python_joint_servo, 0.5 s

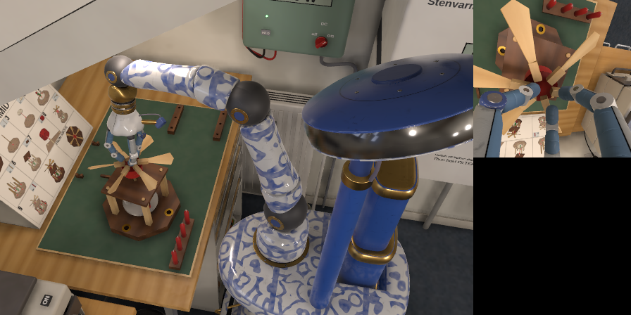R joints 21 14 8 87 12 83 -84, 488 -50 1058, 1 25 -97, 36 90 23, 27, tips 0 -27 147, 16 9 146, -16 9 146. Torso joints 447. Base. Camera 52 721 2062, 12 -63 -77, -98 -19 0
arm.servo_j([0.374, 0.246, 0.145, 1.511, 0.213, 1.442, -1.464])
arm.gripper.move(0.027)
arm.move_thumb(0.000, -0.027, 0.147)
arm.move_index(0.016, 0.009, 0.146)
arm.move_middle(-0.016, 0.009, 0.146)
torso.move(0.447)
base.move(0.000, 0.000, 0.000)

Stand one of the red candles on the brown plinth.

arm.servo_j([0.188, 0.264, 0.062, 1.418, 0.127, 1.675, -0.465])
arm.gripper.move(0.026)
arm.move_thumb(0.000, -0.022, 0.147)
arm.move_index(0.018, 0.011, 0.147)
arm.move_middle(-0.018, 0.010, 0.146)
